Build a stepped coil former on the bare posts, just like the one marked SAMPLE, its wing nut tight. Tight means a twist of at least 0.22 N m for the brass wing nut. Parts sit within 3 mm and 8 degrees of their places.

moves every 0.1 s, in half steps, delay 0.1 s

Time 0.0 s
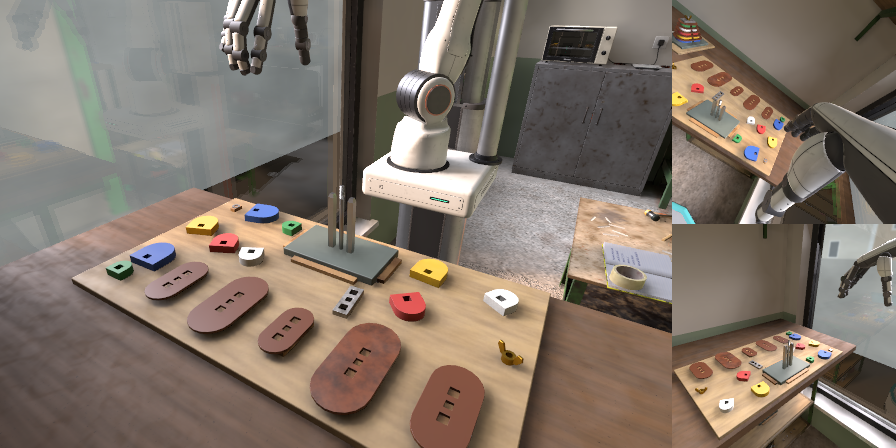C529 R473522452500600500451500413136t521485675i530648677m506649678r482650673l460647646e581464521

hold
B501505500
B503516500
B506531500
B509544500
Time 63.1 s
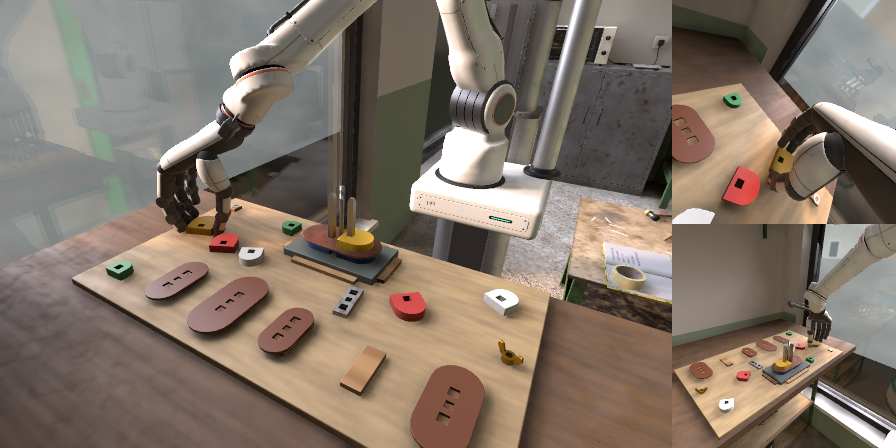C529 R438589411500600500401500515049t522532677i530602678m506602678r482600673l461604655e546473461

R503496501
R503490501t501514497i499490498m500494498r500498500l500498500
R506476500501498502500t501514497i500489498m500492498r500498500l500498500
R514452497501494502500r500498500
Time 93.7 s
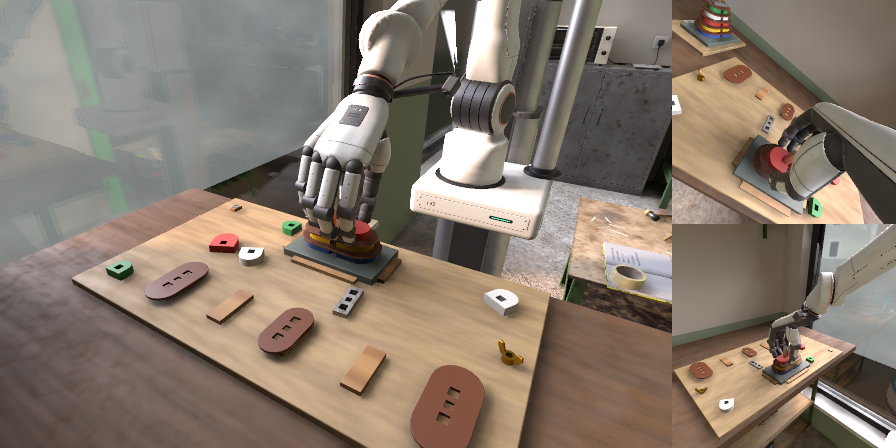C529 R509576389499600501452500412053t521531676i530604678m505605678r482602673l461605656e583460484

hold
hold
R500494500
R498478501
R496456501500502500500
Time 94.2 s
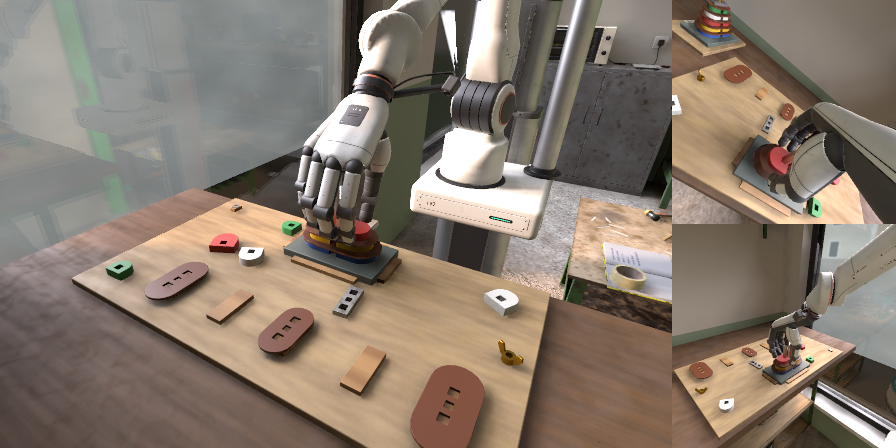C529 R509576389499600501452500413055t521529676i530604678m505605678r482606673l461608655e583460484

R486432503500508500500
R468416506500518500500
R439420509500534500500
R416432512502548499500
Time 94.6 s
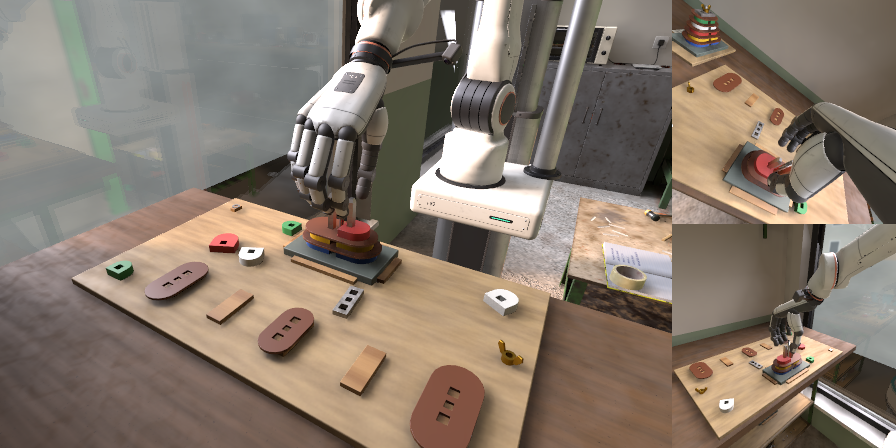C529 R505563390499600500446500416055t521529676i530604678m505605678r482606673l461608655e587460488

R402460513502556499500
R396488515501560502500
R396522515501560502500
R398548515501560502500
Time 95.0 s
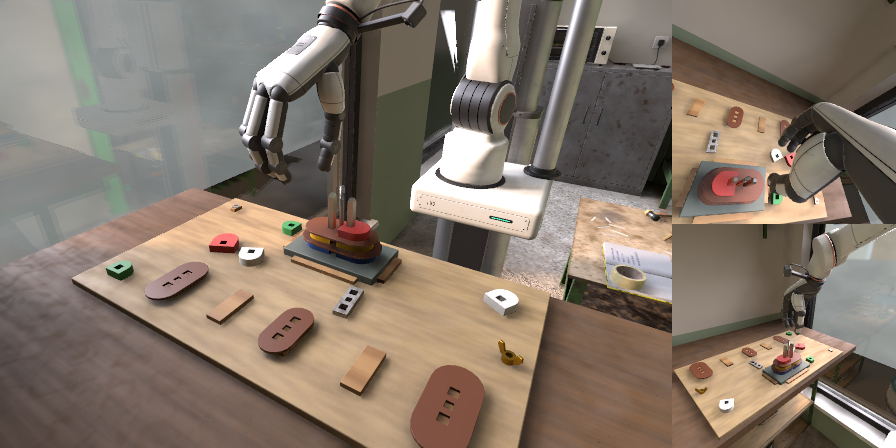C529 R486554393501600500417501444055t521529676i530604678m505605678r482606673l461608655e581460483

R394572516501562504500
R396584515501560504500
R410590512501552504500
R431588510501540504500
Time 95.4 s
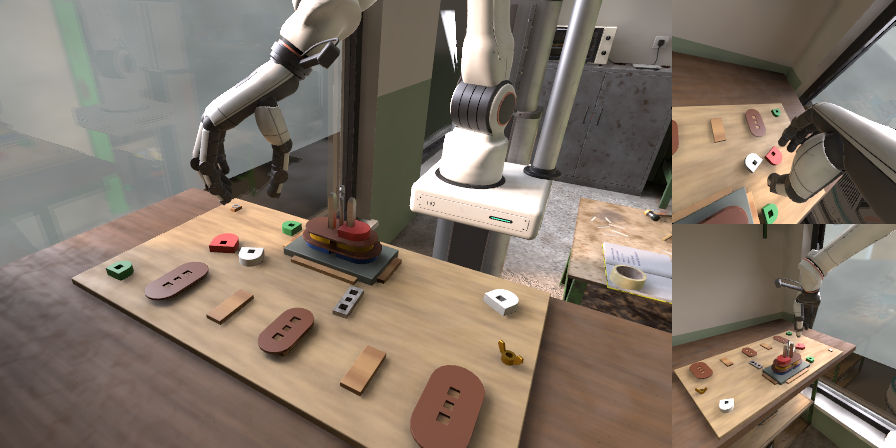C529 R460570396502600500400502492055t521529676i530605678m505605678r482606673l461608655e560465465

R458566508502524506500
R483538505502510506500
R497518503501504504500
hold
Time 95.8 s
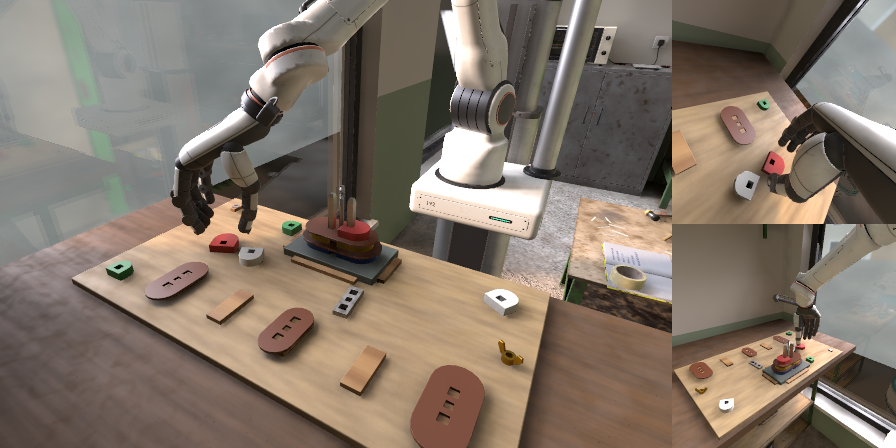C529 R452581397501600500400501507055t521529676i530604678m505605678r482606673l461608655e554469460

hold
hold
hold
R503502501
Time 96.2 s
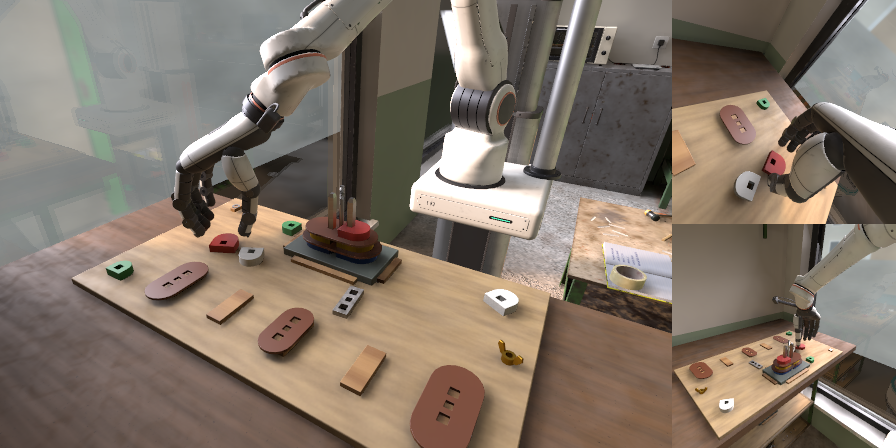C529 R452582397500600501400500508055t521529676i530604678m505605678r482606673l461608655e554469459

R503506501498500501500
R503508503
R501508504
R501508502
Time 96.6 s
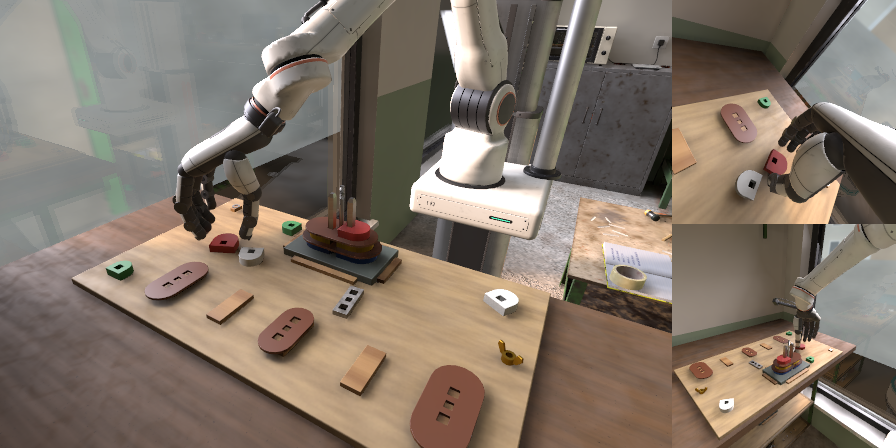C529 R453584397500600500400500508055t521529676i530604678m505605678r482606673l461608655e553470459

R501508502
R501508502
R501508502
R503508501
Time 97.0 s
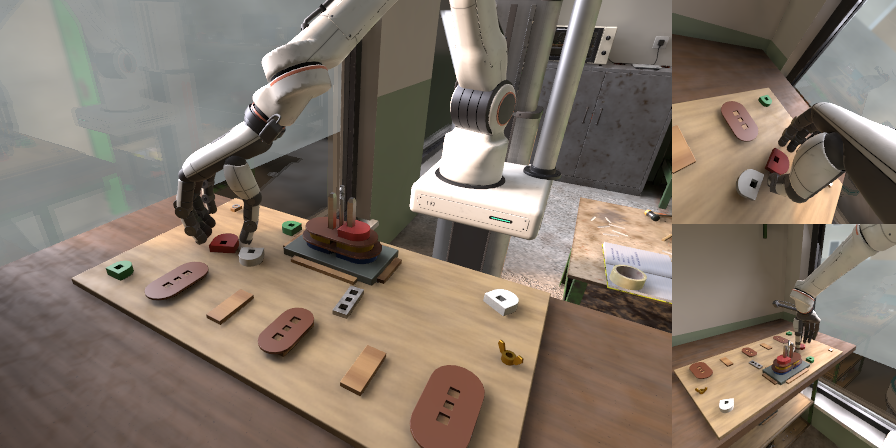C529 R453587397500600500400500508055t521529676i530604678m505605678r482606673l461608655e553470459

R503506501
R501504502
R501504502
R501506502
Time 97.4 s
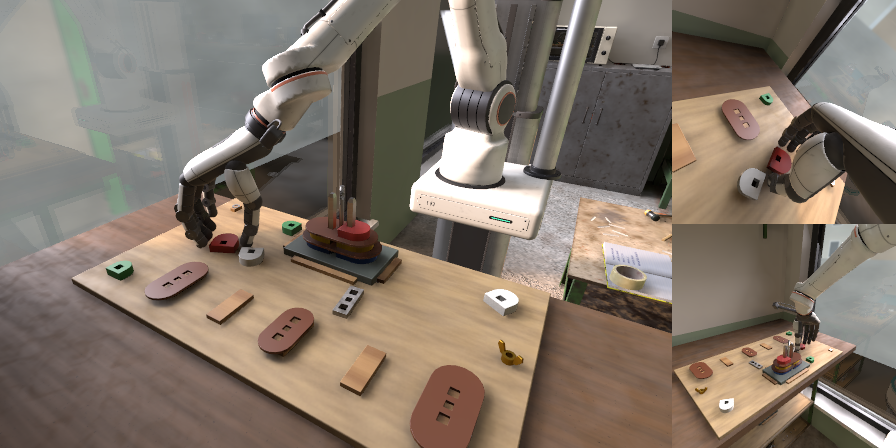C529 R453588397500600500400500508055t521529676i530604678m505605678r482606673l461608655e552471458

R503506501
R503506501
R501498502
hold
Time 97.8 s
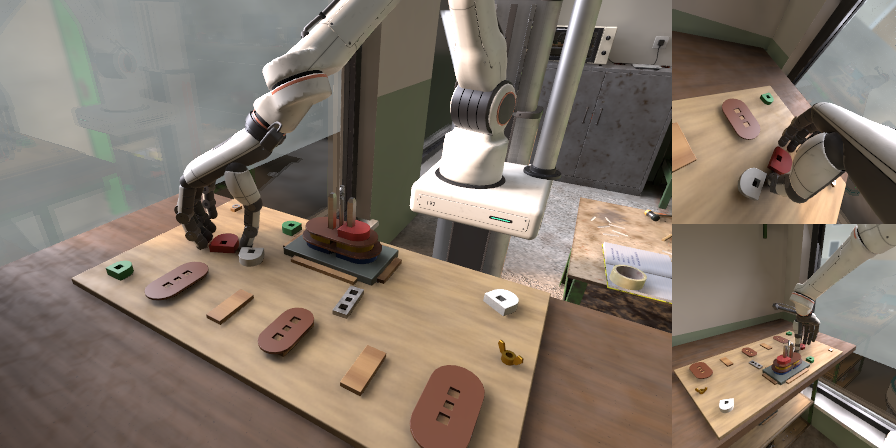C529 R453589397500600500400500508055t521529676i530604678m505605678r482606673l461608655e552471458

hold
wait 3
R503498501t500506500i500496500m500495500r500494500l500496500
Rt500511500i500490500m500489500r500488500l500491500
Ri500489500m500489500r500493500l500490500
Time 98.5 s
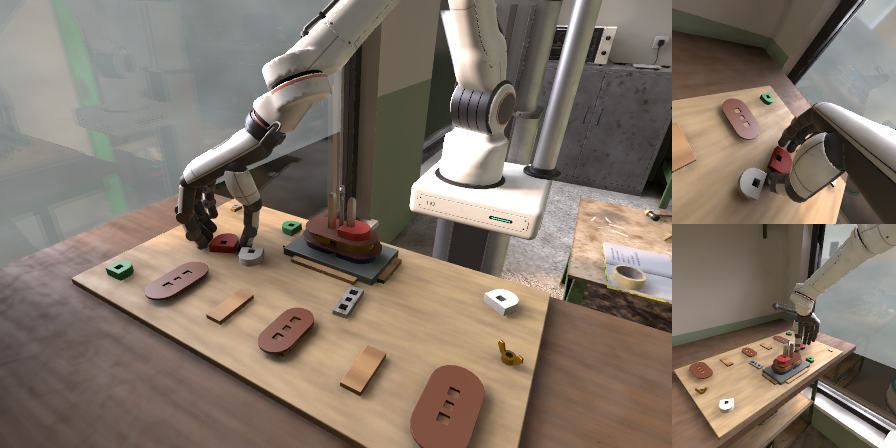C529 R453589397500600500400500508046t521533676i530600678m505600678r482600673l461604656e552471458

Rt501506499i500498500m500499500r500496499l500495500
Rt501512497i500498499m500501499
Rt502517496i499495498m501499498r500499500
R501496502t501514497i499493498
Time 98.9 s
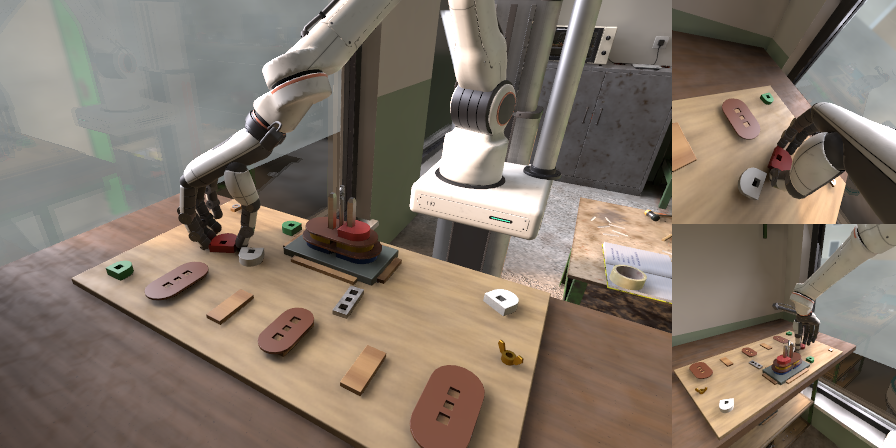C529 R453589397500600500400500508039t521538676i530599678m505599678r482596672l461599656e552471458

R501488502t501513497i499490498m500494498r500498500l500498500
R507468502500496500500m500494499
R517442500500488500500
R536418499498476501500i500490498
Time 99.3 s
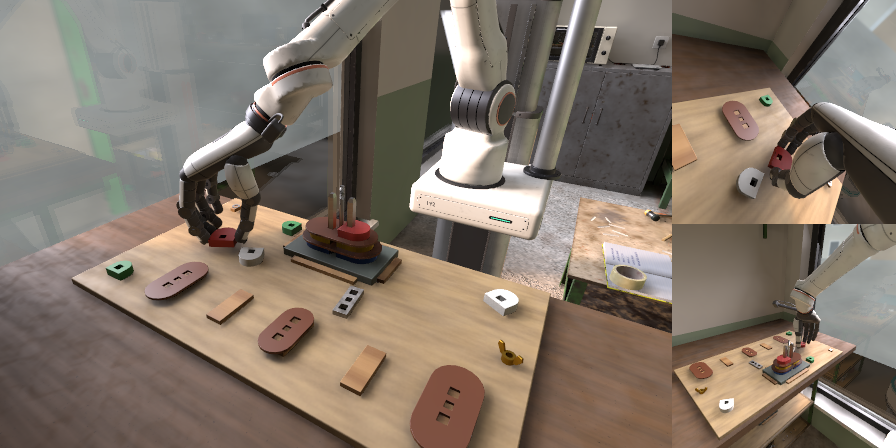C529 R454582397500600500400500504038t521539676i530599678m505598678r482594672l461597656e556468461

R560408500500460500500
R573410499500450500500
R575420498499448498500
R570430498499450498500
